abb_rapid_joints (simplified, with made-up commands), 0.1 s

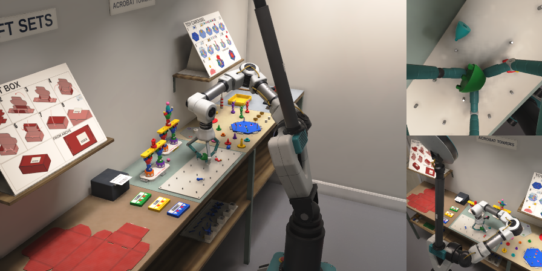R joints 137 38 -113 114 -78 84 66, 513 -118 0, 6 -14 -99, -100 -9 -5, 29, tips 0 -21 167, 19 11 167, -18 10 167. Torso joints 127. Camera -228 1682 1002, 35 -84 -40, -92 -39 0
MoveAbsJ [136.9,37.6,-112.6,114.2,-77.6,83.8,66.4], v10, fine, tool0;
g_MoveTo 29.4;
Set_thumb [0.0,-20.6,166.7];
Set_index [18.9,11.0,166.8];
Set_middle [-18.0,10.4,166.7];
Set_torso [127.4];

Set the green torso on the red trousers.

MoveAbsJ [140.7,35.5,-110.9,115.7,-80.8,82.5,71.5], v200, fine, tool0;
g_MoveTo 14.7;
Set_thumb [0.0,-18.1,165.2];
Set_index [15.7,9.3,165.2];
Set_middle [-15.0,9.0,164.9];
Set_torso [128.3];
